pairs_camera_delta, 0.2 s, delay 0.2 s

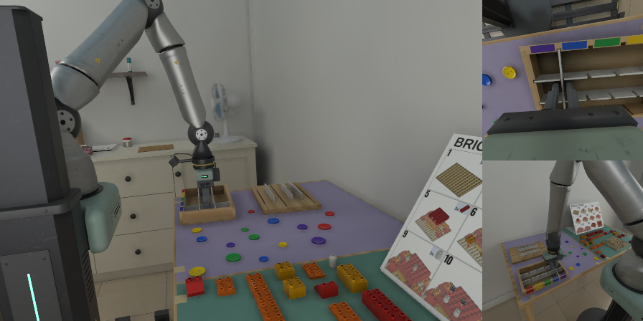R -104 138 1004, 6 98 21, -14 -20 97, 15. Base. Camera 369, -6 -98 -21

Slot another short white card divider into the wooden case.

position x=+2 y=-22 z=-2 rotation rx=+0.0 ry=-0.5 rz=-0.1 | base forward=+0 left=+0 turn_left=+0.0
